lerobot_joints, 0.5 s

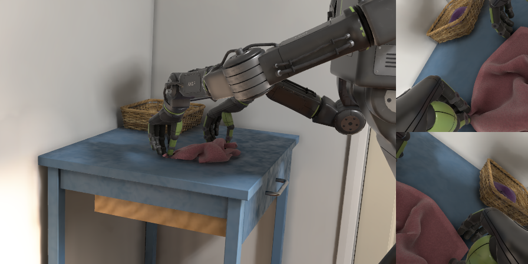R joints -13 18 7 125 1 -81 33, 367 -343 818, 0 1 -100, 87 -50 -1, 42, tips 15 18 124, 21 75 125, 4 75 125, -12 76 122, -28 78 109. L joints 62 -7 -86 54 63 -42 -1, 501 -185 817, 1 0 -100, -45 89 -1, 0, tips 14 -39 125, 22 -52 126, 3 -49 127, -12 -47 121, -27 -49 110. Torso joints 462. Base. Camera 380 1220 1174, 3 -98 -21, -100 -4 6
{"right_j1.pos": -13.3, "right_j2.pos": 18.4, "right_j3.pos": 7.4, "right_j4.pos": 124.8, "right_j5.pos": 1.3, "right_j6.pos": -80.8, "right_j7.pos": 32.7, "right_grip.pos": 44, "right_thumb_x.pos": 14.7, "right_thumb_y.pos": 18.0, "right_thumb_z.pos": 124.2, "right_index_x.pos": 21.2, "right_index_y.pos": 75.0, "right_index_z.pos": 125.4, "right_middle_x.pos": 4.2, "right_middle_y.pos": 75.4, "right_middle_z.pos": 125.1, "right_ring_x.pos": -12.3, "right_ring_y.pos": 76.3, "right_ring_z.pos": 121.9, "right_little_x.pos": -27.8, "right_little_y.pos": 77.6, "right_little_z.pos": 109.2, "left_j1.pos": 61.8, "left_j2.pos": -6.7, "left_j3.pos": -86.0, "left_j4.pos": 54.2, "left_j5.pos": 63.3, "left_j6.pos": -42.2, "left_j7.pos": -1.2, "left_grip.pos": 0, "left_thumb_x.pos": 14.5, "left_thumb_y.pos": -38.7, "left_thumb_z.pos": 125.3, "left_index_x.pos": 21.6, "left_index_y.pos": -51.7, "left_index_z.pos": 126.1, "left_middle_x.pos": 2.9, "left_middle_y.pos": -49.1, "left_middle_z.pos": 126.6, "left_ring_x.pos": -12.3, "left_ring_y.pos": -46.8, "left_ring_z.pos": 121.2, "left_little_x.pos": -27.2, "left_little_y.pos": -49.0, "left_little_z.pos": 109.6, "t1.pos": 461.9, "forward.pos": 0.0, "left.pos": 0.0, "turn_left.pos": 0.0}

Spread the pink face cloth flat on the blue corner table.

{"right_j1.pos": -13.2, "right_j2.pos": 18.5, "right_j3.pos": 7.0, "right_j4.pos": 123.3, "right_j5.pos": 1.7, "right_j6.pos": -79.1, "right_j7.pos": 32.0, "right_grip.pos": 44, "right_thumb_x.pos": 15.5, "right_thumb_y.pos": 19.0, "right_thumb_z.pos": 124.0, "right_index_x.pos": 21.4, "right_index_y.pos": 75.5, "right_index_z.pos": 125.7, "right_middle_x.pos": 4.4, "right_middle_y.pos": 75.0, "right_middle_z.pos": 125.5, "right_ring_x.pos": -12.3, "right_ring_y.pos": 76.4, "right_ring_z.pos": 121.8, "right_little_x.pos": -27.1, "right_little_y.pos": 77.7, "right_little_z.pos": 109.5, "left_j1.pos": 61.5, "left_j2.pos": -6.9, "left_j3.pos": -86.1, "left_j4.pos": 53.5, "left_j5.pos": 63.4, "left_j6.pos": -42.0, "left_j7.pos": -1.7, "left_grip.pos": 0, "left_thumb_x.pos": 21.6, "left_thumb_y.pos": -86.4, "left_thumb_z.pos": 96.3, "left_index_x.pos": 17.6, "left_index_y.pos": -23.8, "left_index_z.pos": 111.1, "left_middle_x.pos": 5.8, "left_middle_y.pos": -34.1, "left_middle_z.pos": 117.9, "left_ring_x.pos": -12.3, "left_ring_y.pos": -47.2, "left_ring_z.pos": 121.2, "left_little_x.pos": -27.1, "left_little_y.pos": -49.0, "left_little_z.pos": 109.6, "t1.pos": 461.7, "forward.pos": -0.1, "left.pos": -0.1, "turn_left.pos": 0.0}
